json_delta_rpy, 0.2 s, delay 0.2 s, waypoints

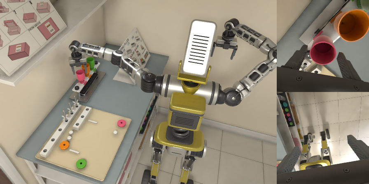R 366 -171 415, 0 0 -100, 0 -100 0, 110. L 235 744 204, 0 0 -100, 45 -89 0, 70. Base. Camera -911 77 1250, 70 15 -70, 23 -97 2

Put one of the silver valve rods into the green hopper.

{"right": {"position": {"x": 0.1, "y": 0.2, "z": 0.1}}, "left": {"position": {"x": -0.2, "y": 0.1, "z": 5.1}, "rotation": {"roll": 0.0, "pitch": -0.1, "yaw": -0.1}}, "base": {"forward": 0.0, "left": 0.1, "turn_left": 0.0}}
